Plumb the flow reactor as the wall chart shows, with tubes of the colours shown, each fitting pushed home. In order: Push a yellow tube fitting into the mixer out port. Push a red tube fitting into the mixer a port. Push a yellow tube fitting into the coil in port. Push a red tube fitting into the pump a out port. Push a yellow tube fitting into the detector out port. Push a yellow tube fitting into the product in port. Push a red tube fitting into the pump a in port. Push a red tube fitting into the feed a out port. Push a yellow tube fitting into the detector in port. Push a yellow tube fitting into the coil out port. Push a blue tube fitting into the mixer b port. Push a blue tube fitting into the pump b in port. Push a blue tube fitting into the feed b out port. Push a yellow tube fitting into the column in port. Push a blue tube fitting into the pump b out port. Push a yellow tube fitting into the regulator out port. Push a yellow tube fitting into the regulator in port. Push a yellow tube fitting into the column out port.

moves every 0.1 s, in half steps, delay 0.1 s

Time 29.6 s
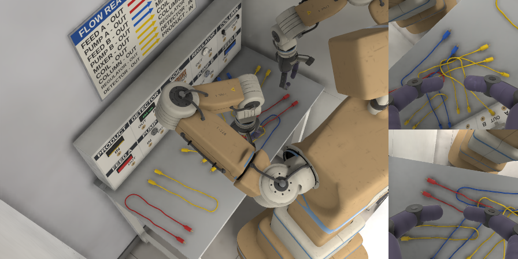C560 R558793461519598490451500413022t500480630i500519631e595696466 L514792403499600505404500473022t500520630i500481630e474699377

hold
hold
hold
hold
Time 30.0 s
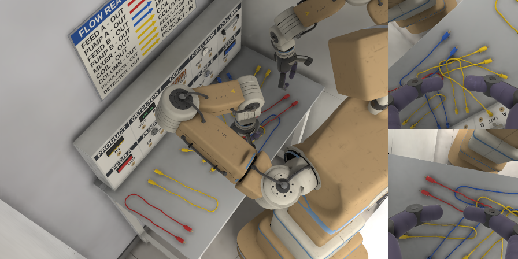C560 R558793461518598490451500413022t500480630i500519631e595696466 L515792402499600505404500473022t500520630i500481630e474699377

hold
R502498498500502500500
R498506502504512501500
R490518510507528504500
R484534519511548504500
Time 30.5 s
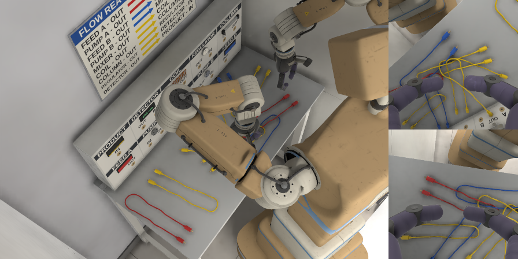C560 R557794462518598491446502416022t500480630i500519631e595697466 L515792402499600505404500473022t500520630i500481630e474699377

R480548529515568505500
R481562535520588504500
R488574542524602505500
R497582546524612503500
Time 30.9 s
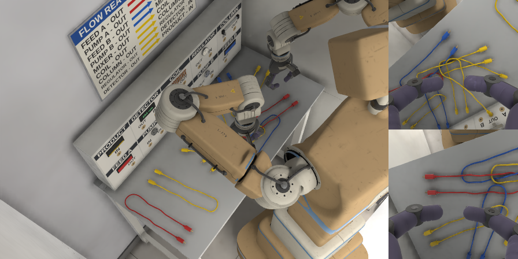C560 R553805468511599494412507454022t500480630i500519631e594707468 L514792402499600505404500473022t500520630i500481630e474699377

R511588549526616503500
R526586546526614501500
R539584540527608499500
R546574534525596499500
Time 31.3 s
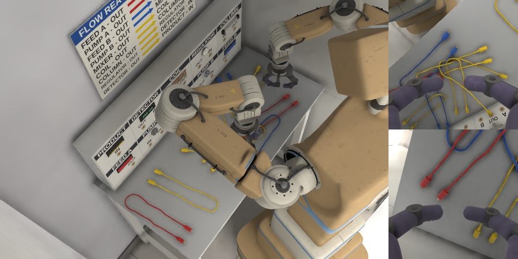C560 R555823478510599504406508534022t500480630i500519631e594724471 L515792402499600505404500473022t500520630i500481630e474699377

R548564526523582498500
R545550521519566498500
R533532510513544498500
R518514503508522500500
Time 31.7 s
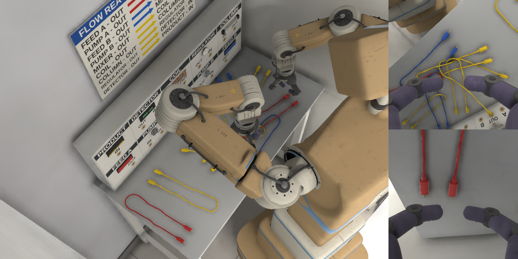C560 R564836484516598511437502578022t500480630i500519631e597736471 L515792402499600505404500473022t500520630i500481630e474699377

hold
hold
R502496498
hold
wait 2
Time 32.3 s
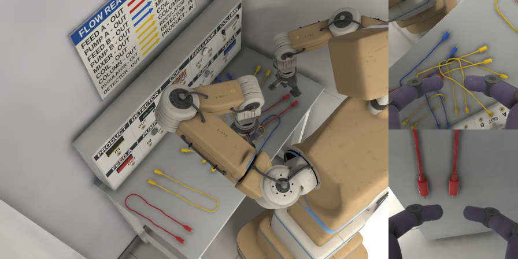C560 R565837484517598512441500581022t500480630i500519631e597738471 L515792402499600505404500473022t500520630i500481630e474699377

R503496496
hold
R502496498
R502496498
hold
R502502498t500501500i500499500
R496526499t500504498i500494497
R492554500t500501500i500499500
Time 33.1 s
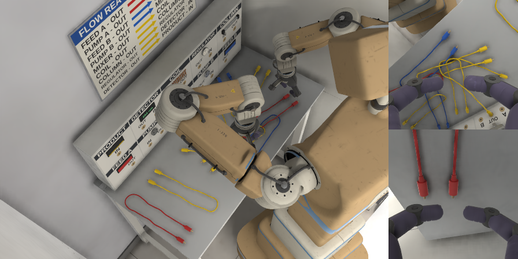C560 R565838485517598512441500581021t500481630i500519631e597738470 L515792402499600505404500473022t500520630i500481630e474699377

R492556500500500500500t500505498i500492496
R496542499500500500500t500499501i500501501
R501524496t500503499i500494498
R503512494t500498502i500503502
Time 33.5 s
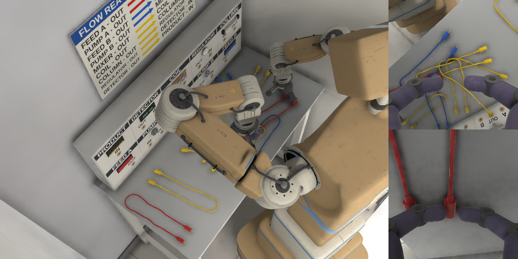C560 R563849485517598512442501581014t500484629i500514629e591748460 L514792402499600505404500473022t500520630i500481630e474699377

R507504495
R507502495i500504502
R507500497
hold
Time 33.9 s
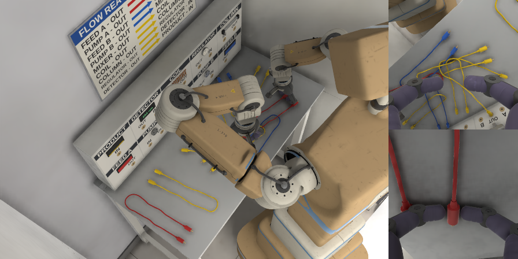C560 R563850484517598512442500581016t500483630i500516630e592749460 L515792402499600505404500473022t500520630i500481630e474699377

hold
Rt500505501i500496501
hold
Rt500505500i500495500
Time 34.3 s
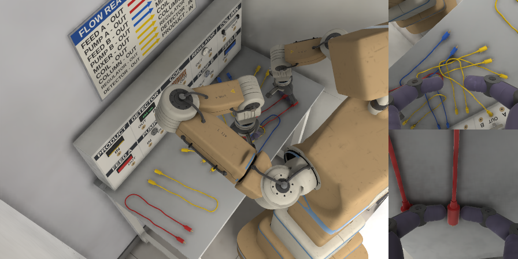C560 R563850484517598512442500581011t500486630i500514631e592749460 L515792402499600505404500473022t500520630i500481630e474699377

R507498495t500502498i500495497
Rt500509493i500483489
Rt500516488i500473480
Rt500517488i500473480
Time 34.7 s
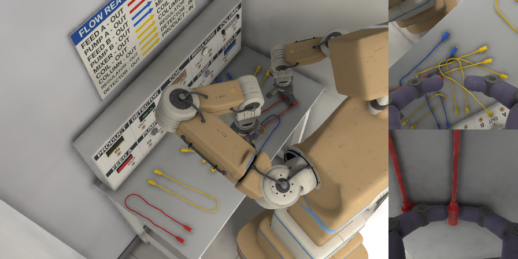C560 R564850484517598512442500581008t500488629i500512629e592749461 L514792402499600505404500473022t500520630i500481630e474699377

Rt500515491i500478485
Rt500511494i500483490
Rt500508496i500487494
hold
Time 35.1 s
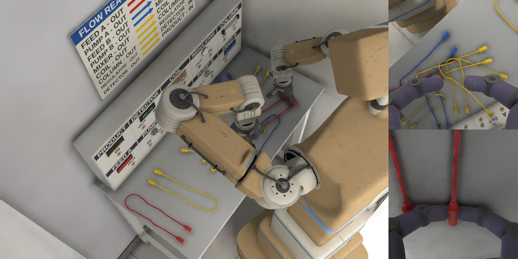C560 R564850484517598512442500581007t500488629i500512629e592749461 L515792402499600505404500473022t500520630i500481630e474699377

Ri500486492
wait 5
R505488497
R505478497500496500500
R505468495500482500500
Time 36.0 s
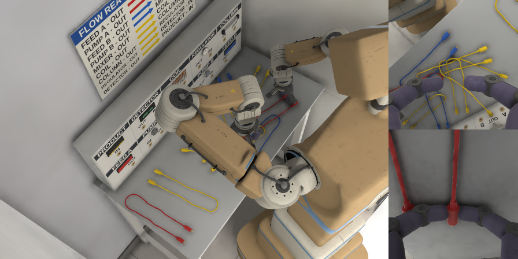C560 R564849484517598512441500581007t500488629i500512630e593747463 L515792402499600505404500473022t500520630i500481630e474699377

R504464489500464500500
R502466478500448500500
R498474467500438500500
R498488461498434500500
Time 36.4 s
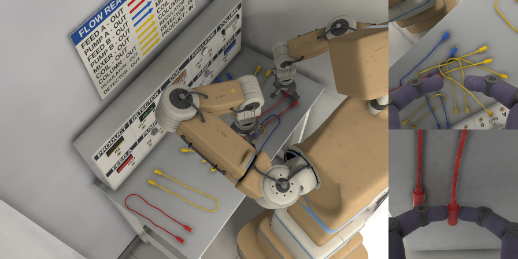C560 R563843481513598516421500562007t500488629i500512630e597741469 L515792402499600505404500473022t500520630i500481630e474699377

R496498460498430500500t500510494i500485491
R491510474498430500500t500512492i500482488
R483514493500432500500t500514491i500479485
R483514513500432502500t500516490i500476483e507506505
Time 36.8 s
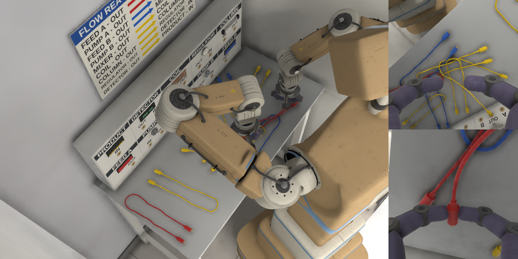C560 R562843475505598520403501523007t500488629i500512630e598739471 L515792402499600505404500473022t500520630i500481630e474699377

R484510528500434502500t500517488i500474480e518510512
R486510538500436502500t500519486i500472477e524512515
R485510544500444502500e518514510
R482512551500464500500t500518487i500472478e509526496
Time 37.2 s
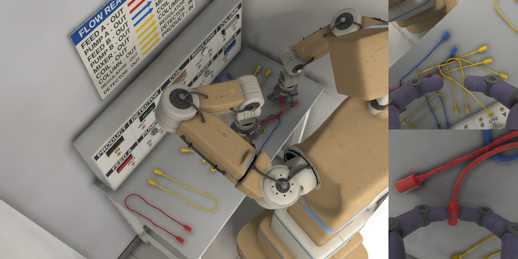C560 R557847481495598519404500472006t500489629i500512629e601741473 L515792402499600505404500473022t500520630i500481630e474699377

R479512553t500515490i500475483
R486510542i500476484
R490506529t500516489i500474481
R495502515
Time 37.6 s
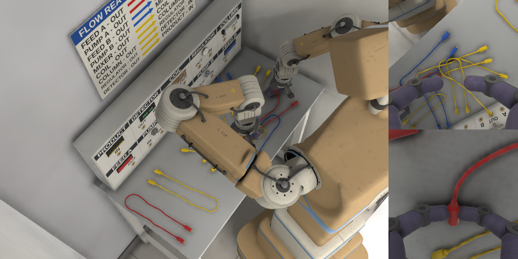C560 R554849490493598518408501461006t500489629i500512629e600745470 L515792403499600505404500473022t500520630i500481630e474699377

Rt500513492i500478486
Rt500509494i500483490
Rt500508495i500486492
Rt500508495
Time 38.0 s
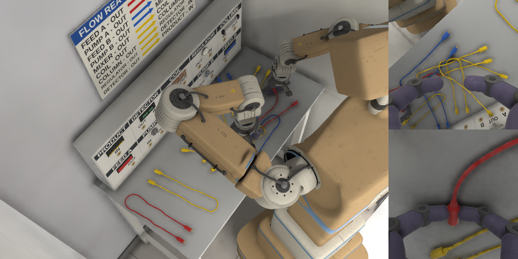C560 R553850493493598519408500462007t500488629i500512630e599746469 L515792402499600505404500473022t500520630i500481630e474699377

hold
hold
R502496498
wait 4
Rt500508496i500487493
Rt500504498i500494497
Rt500499500i500500501
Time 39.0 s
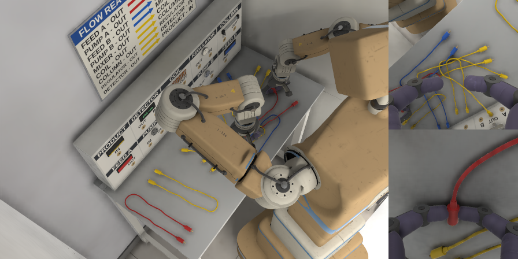C560 R552850493493598519408500462007t500487629i500512630e599746469 L515792402499600505404500473022t500520630i500481630e474699377

Rt500497500i500502500
Rt500496500i500504500
Rt500494500i500506499
Ri500506500
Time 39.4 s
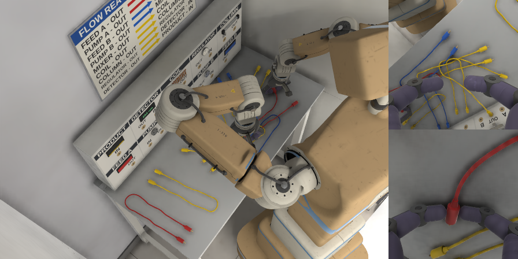C560 R552850493493598519408500462016t500483630i500516630e599746469 L515792402499600505404500473022t500520630i500481630e474699377

Ri500503500
hold
R502496498509500504500
R503494496522500511500
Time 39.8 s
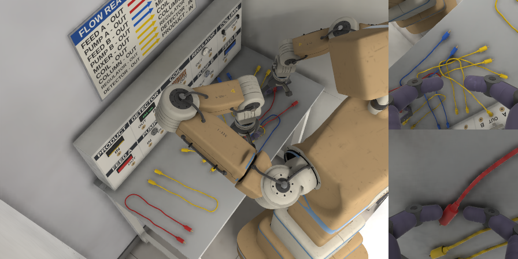C560 R552850493493598519408500462022t500480630i500519630e599746469 L515792402499600505404500473022t500520630i500481630e474699377

R503492496532500514500t500501501
R502494498534500515500
R502496498524500511500t500501500
R502496498513500505500
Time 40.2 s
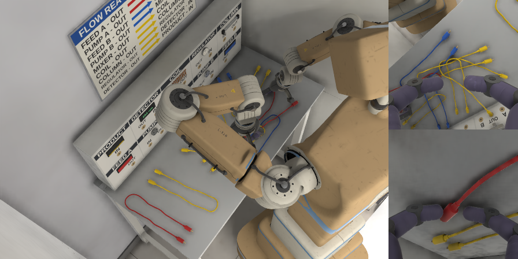C560 R552849493484591539408500461022t500480630i500519630e603746472 L515792402499600505404500473022t500520630i500481630e474699377

hold
hold
R497482495
R491466492
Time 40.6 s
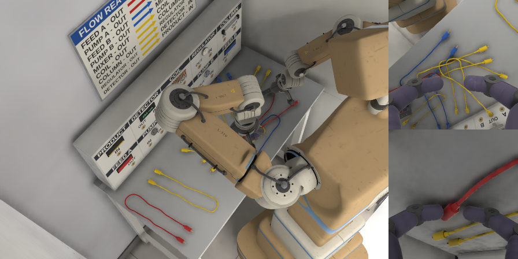C560 R552849493483589542408501462021t500481630i500519630e603747472 L515792402499600505404500473022t500520630i500481630e474699377

R485450491
R482444490
R483448493
R487458493
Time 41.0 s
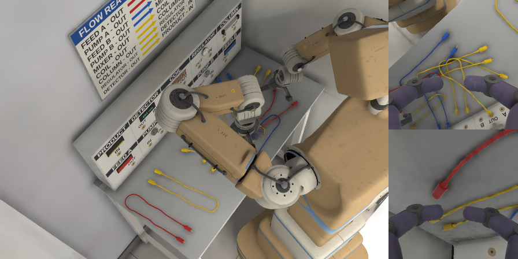C560 R549839492483589542408500461021t500481630i500519630e602742473 L515792402499600505404500473022t500520630i500481630e474699377

R495474495e490482498
hold
hold
hold
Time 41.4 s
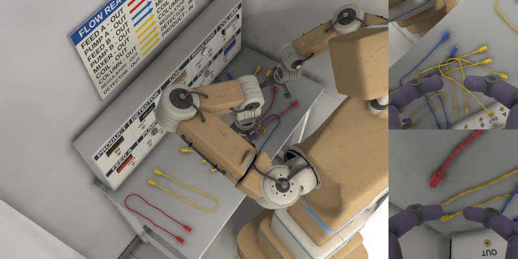C560 R547835491483589542408501461021t500481630i500519630e600738473 L515792402499600505404500473022t500520630i500481630e474699377

R500498498
R502500498500504500500
R510514502500520500500
R517528507500540500500
R520536510500552500500
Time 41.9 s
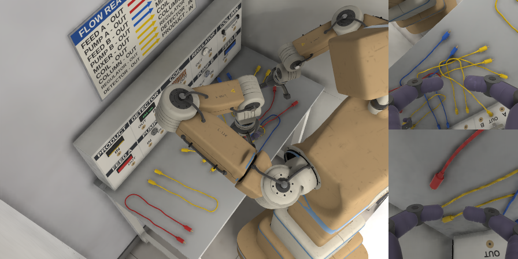C560 R548836491485589543406501466021t500481630i500519630e599739472 L515792402499600505404500473022t500520630i500481630e474699377

R521538508500552500500
R519538506502544500500
R515536505502536500500
R512528502502522500500
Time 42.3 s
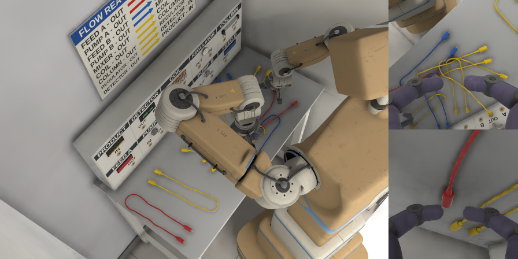C560 R552846494502589545400501504021t500481630i500519630e593751460 L514792402499600505404500473022t500520630i500481630e474699377

R508520502
R504510499
hold
Ri500501501
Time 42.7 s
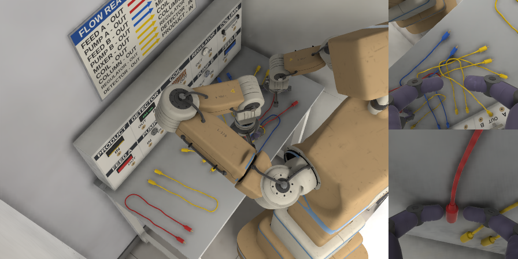C560 R553850494505589545401501511021t500481629i500518630e591753457 L515792402499600505404500473022t500520630i500481630e474699377

R504500499t500499501
Rt500504501i500496501
hold
Ri500496501
Rt500503501i500496501
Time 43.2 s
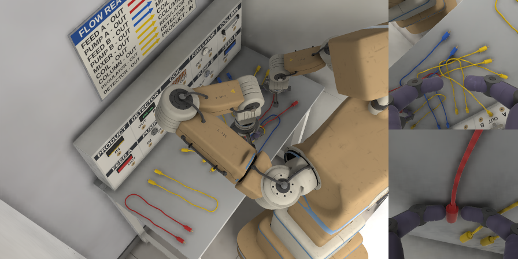C560 R553850494505589545401501511014t500484630i500515630e591753457 L515792402499600505404500473022t500520630i500481630e474699377

Ri500496501
Rt500498500i500496500
Rt500505496i500489494
Rt500513491i500479485
Rt500519487i500473478
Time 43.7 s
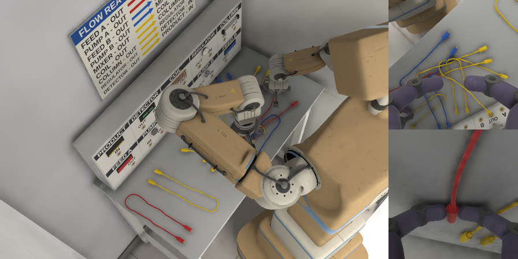C560 R553850494505589545401501510008t500486629i500511629e591753457 L514792402499600505404500473022t500520630i500481630e474699377

hold
Rt500520487i500472479
hold
hold
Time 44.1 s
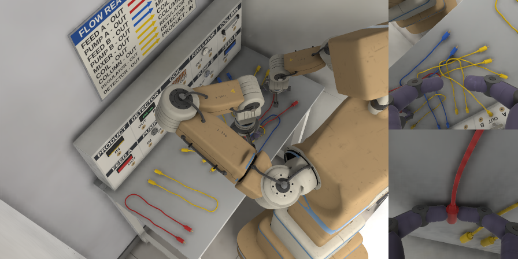C560 R553850494505589545401501510007t500487629i500511629e591753457 L515792402499600505404500473022t500520630i500481630e474699377

hold
R502490498
R503480496500498500500
R503468496500488500500t500518488i500472479
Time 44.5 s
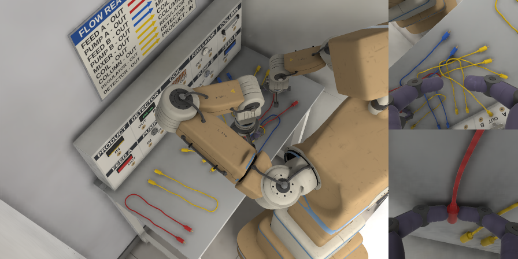C560 R553849494505589545401500510007t500487629i500511630e592753457 L515792402499600505404500473022t500520630i500481630e474699377

R503460494500478500500t500514490i500476483
R497456483498462500500t500511493i500481488e526456552
R490460469498450500500t500508495i500485491e524456545
R484474456500442500500t500509494i500484490e522466535
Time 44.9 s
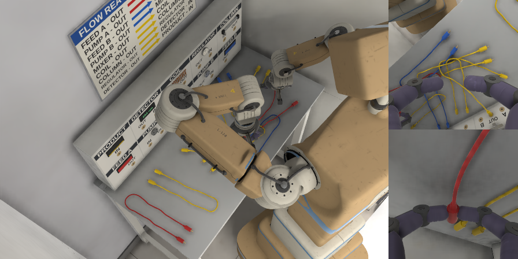C560 R552843493498589545400500495007t500487629i500511630e596747466 L515792402499600505404500473022t500520630i500481630e474699377

R477492451500440500500t500512492i500481487e513480519
R468506453500440500500t500511493i500482488e506488509
R463512462498440500500t500512493i500481487
R456516483498438502500t500514491i500478484e511506506
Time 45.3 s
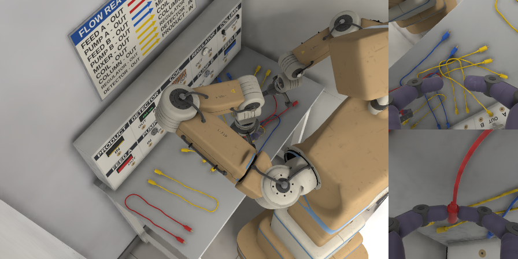C560 R546841483478589540413501450007t500487629i500511630e599741471 L515792402499600505404500473022t500520630i500481630e474699377

R454520507498442502500t500515490i500476482e515518505
R448526528500454502500t500514491i500478484e504532491
R445524540500472502500t500515490i500476482e483538470
R447520541500486502500t500517488i500473479e472540456
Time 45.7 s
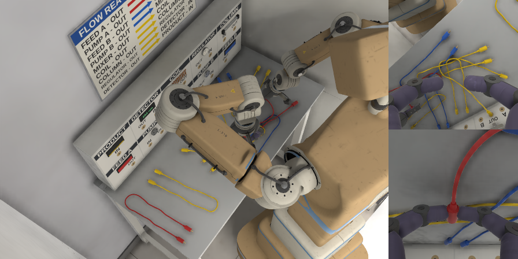C560 R536845484467590530434501425007t500487629i500511630e600744471 L515792402499600505404500473022t500520630i500481630e474699377

R457514534t500519486i500471476e468540447
R469510524e470538447
R483502515t500520485i500470475e476526457
R495500507t500519487i500471478
